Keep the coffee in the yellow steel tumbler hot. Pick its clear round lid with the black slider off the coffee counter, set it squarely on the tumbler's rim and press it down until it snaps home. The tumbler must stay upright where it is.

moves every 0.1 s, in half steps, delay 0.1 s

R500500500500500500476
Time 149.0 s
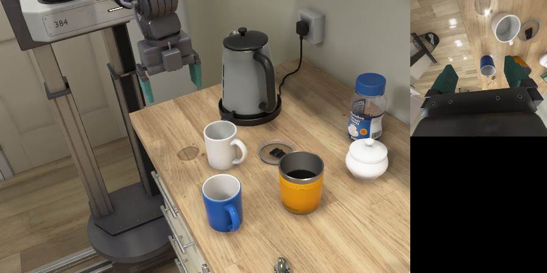C536 R469609441500600500592500539094e454560462

R503500500499494498500
R507500499497486500500
R511500501494476500500
R516500500493468498500
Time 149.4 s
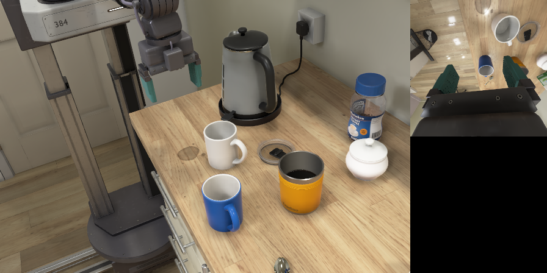C536 R470609441500600499589500545085e455560462

R518500500492464499500
R520500499492462499500
R521500500492462499500
R521498500492462499500
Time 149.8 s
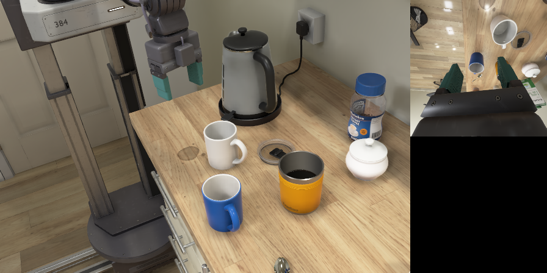C536 R473609441502600493575503566070e457560464

R521498500490460501500
R521498500490460501500
R520498502490462501500
R518498500490464501500
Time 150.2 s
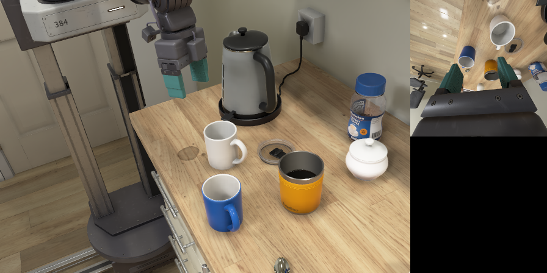C536 R478609441504599488553508584070e460560467

R521498500490462501500
R521498500491462502500
R523498502490462503500
R521496500490462503500
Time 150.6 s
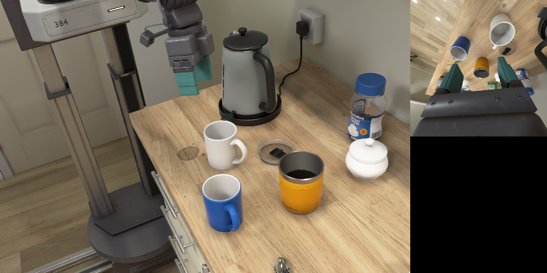C536 R482608441507598483529515594070e462560469

R523496502488462502500
R523496502490462503500
R523498502488462505500
R523498502488462505500
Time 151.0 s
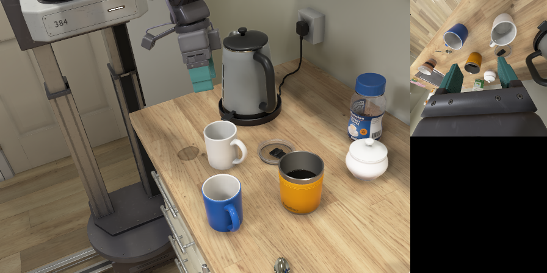C536 R487607442510597477503522597070e465560471

R523496502488462505500
R521496503488464505500
R523494502488464505500
R523494502487462506500
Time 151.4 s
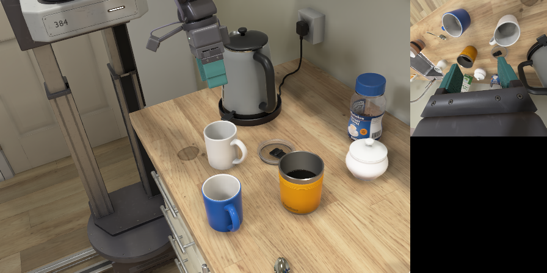C536 R491607442513595472476530592070e467560474

R523496502487462506500
R523496502487464506500
R524496503487464506500
R524494503487464506500
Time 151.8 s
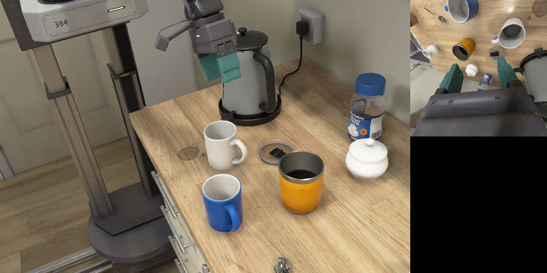C536 R496606442517593468452536580070e470560476

R524494503486464509500
R524494503486464509500
R524494503485464507500
R524492503485464507500
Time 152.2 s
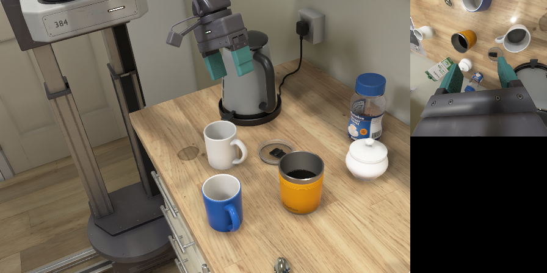C536 R501605443520591464431540561070e472560478

R524492506485464507500
R525492505485464510500
R524492503485466510500
R525494505484466509500
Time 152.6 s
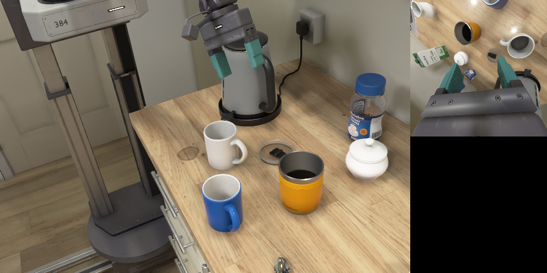C536 R506603444524588460416540536070e475560480

R524494506484464509500
R524492506484464509500
R525492505483466511500
R525492505483466511500
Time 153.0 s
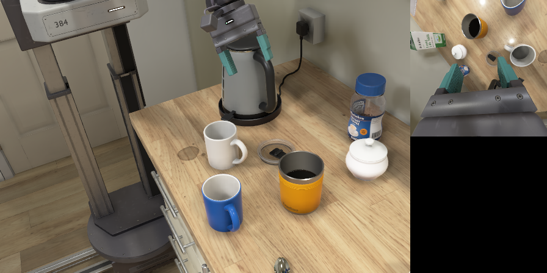C536 R511602445529585456407535507070e478560483

R526492506482466510500
R525492508482466510500
R525492508481466511500
R524492506481468511500
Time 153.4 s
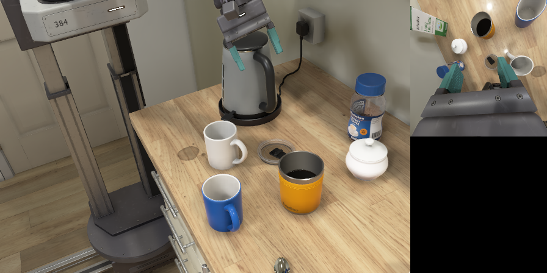C536 R516600446533582453406528483070e480560484

R525492508481468511500
R525492508482468510500
R525492508481468511500
R526490506481468511500
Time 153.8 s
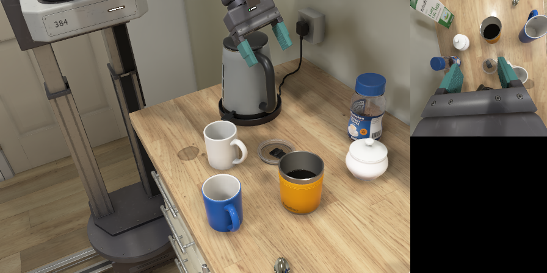C536 R522598448538578450412515456070e483560487

R519494504484476509500
R510496502
hold
hold
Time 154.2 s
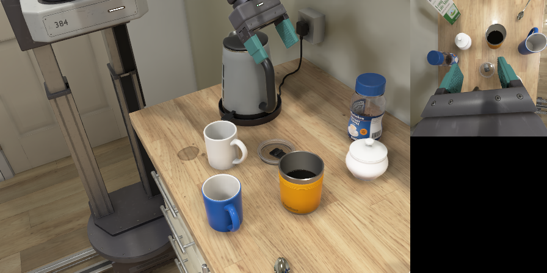C536 R524598449540576449417507445070e484561488

R508496504495492504500
R515494506490484506500
R515494506490482506500
R508496504491488505500
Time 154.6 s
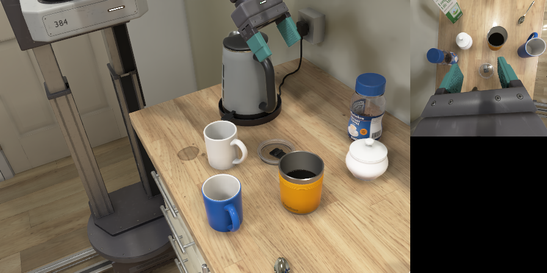C536 R526597449542575449421502438070e485560489

R504498502
R501500502498498501500
hold
hold
hold
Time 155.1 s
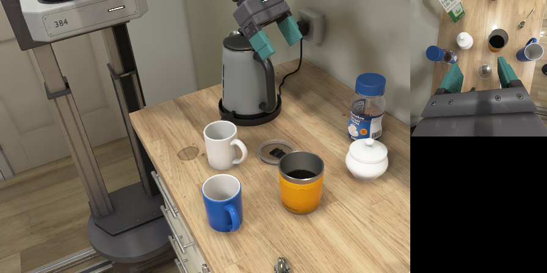C536 R527596450542574448423499436070e486560489

R499502498
R500510500e499510498
R500520500e499522498
R500532500e500532500
R500542500e499540498
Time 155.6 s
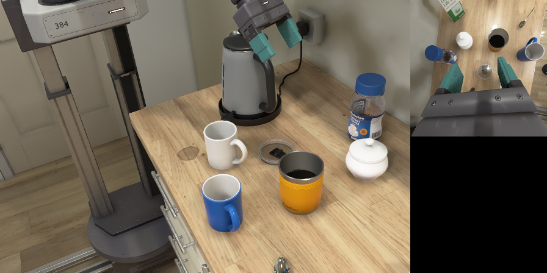C536 R527598450542574448423500436070e486562489

R500552500e500546497
R500558500e503548495
R500558500e502546496
R500556500e502546496
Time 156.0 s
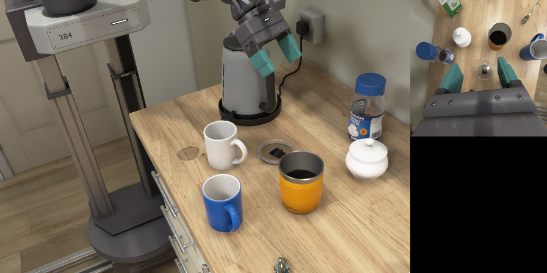C536 R527609450542575449423499436070e486574489

R500556500497500497500e500546497
R500556500e500546497
R502556499e502546499
R500554500e502546499
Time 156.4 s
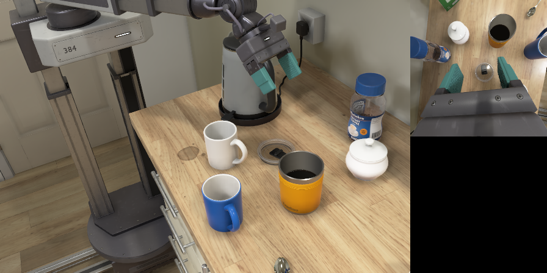C536 R527618450542576449423500436070e486581489

R500554500e500548500
R500558500e502548499
R500556500e502546499
R500558500e502548499
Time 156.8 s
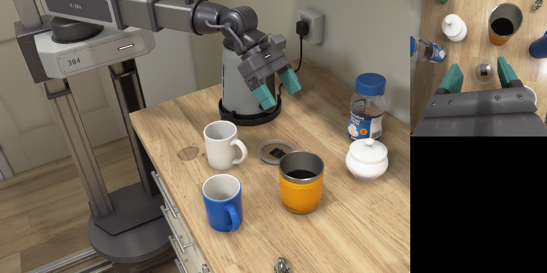C536 R527628450542576449423500436070e486591489

R500554500e500546500
R500556500e502546499
R500554500e500546500
R500554500e500546500
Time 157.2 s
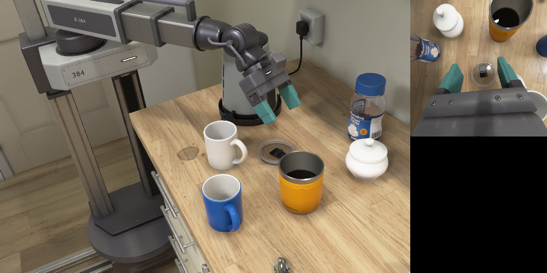C536 R527638450542576449423500436070e486601489

R500556500e500546500
R500552500e500546500
R500542500e497546503
R500530500e497534503
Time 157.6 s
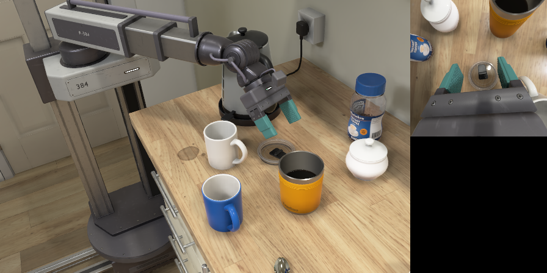C536 R527649449542575449423500436070e486614489

R500516500e498518501
hold
hold
hold
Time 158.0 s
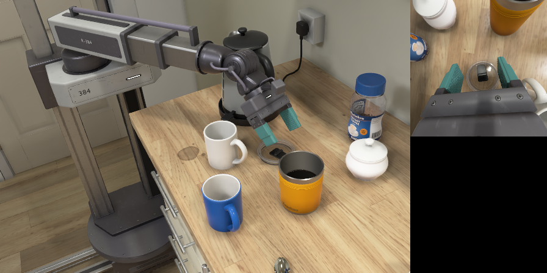C536 R527652449543574448423500436070e486616489

R498500504500496500473
R495500507500494500500
R494500508500494500500
R495500507500494500500
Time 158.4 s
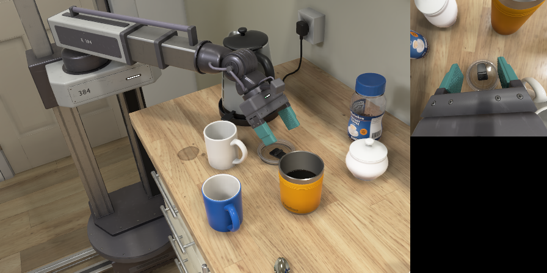C536 R526652450544574449425500434068e485616490

hold
hold
hold
hold
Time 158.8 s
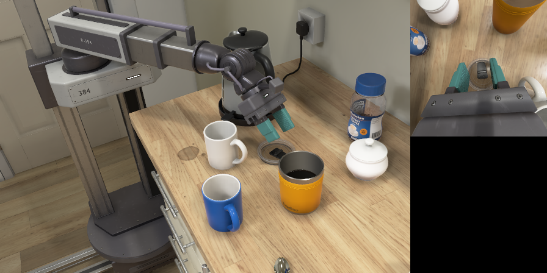C536 R526652451545574450426500433043e484616490

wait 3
R500504500
R500518500e499518498
R500536500e499534498
R500550500e500546497
R500554500e500548497
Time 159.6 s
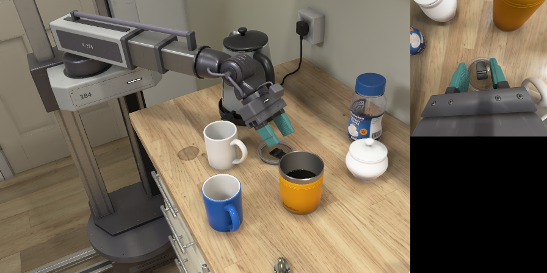C536 R526658451545574451426500433043e484622490

R500548500e500548500
R500536500e498536501
hold
hold
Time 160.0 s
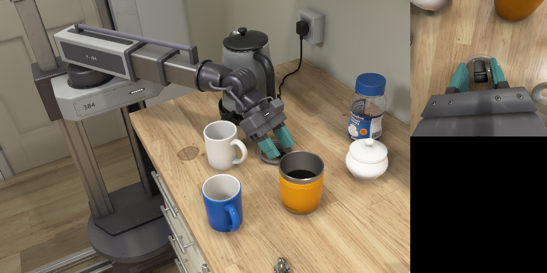C536 R526665451545574450426500433043e484629490

hold
hold
R500500500500500500496
hold
hold
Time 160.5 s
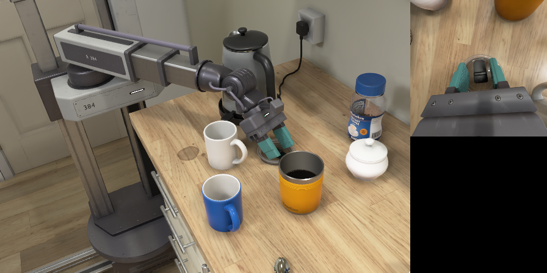C536 R526665451545574450426500433043e484629490

R500500500500500500496
hold
R500500500500500500496
hold
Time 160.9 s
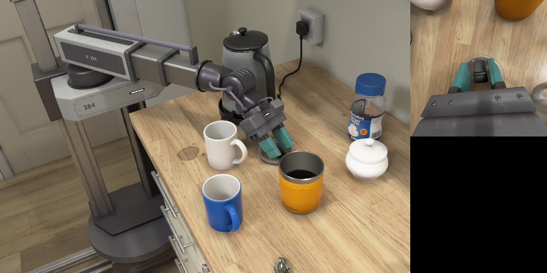C536 R526665451545574450426500433032e484629490

R500500500500500500496
hold
R500500500500500500496
hold
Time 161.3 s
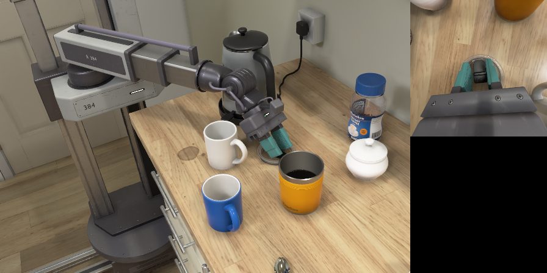C536 R526665451545574450426500433028e484629490

hold
hold
R500500500500500500496
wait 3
R500492500e500492500
R500478500e500478500
R500462500e498464501
R500448500e497456503
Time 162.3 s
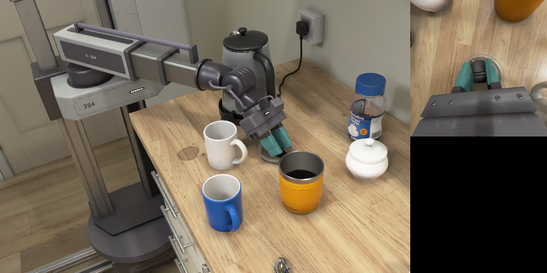C536 R526663451545574450426500433027e484627490

R500438500e494452505
R500438500e495452504
R500444500e498454501
R500446500e500452500
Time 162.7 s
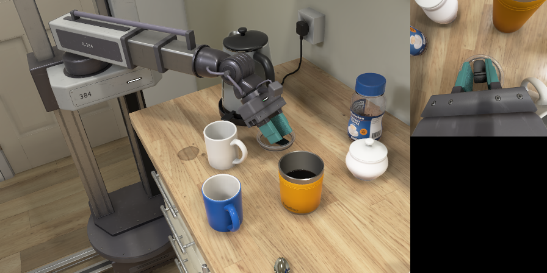C536 R526652451546573449426500433027e483615490

R500446500e499454498
R500444500e497454500
R500444500e498454501
R500446500e498454501
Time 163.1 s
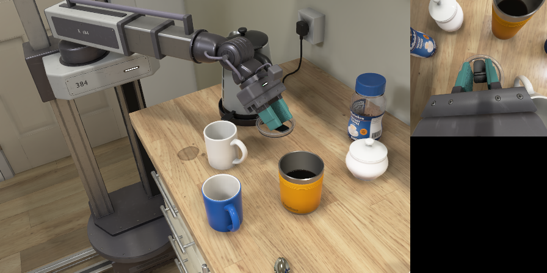C536 R526643451546573449426500433027e483607490

R500452500e500452497
R500466500e502462496
hold
hold
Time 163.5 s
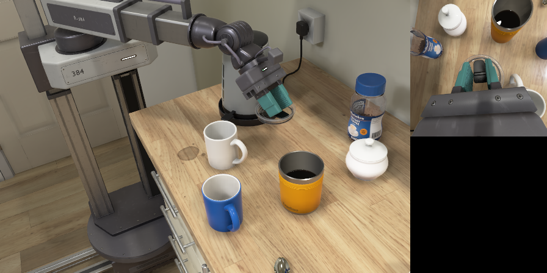C536 R526634451545574450426500433027e484597490

hold
hold
R500500497
R501500483500506500500
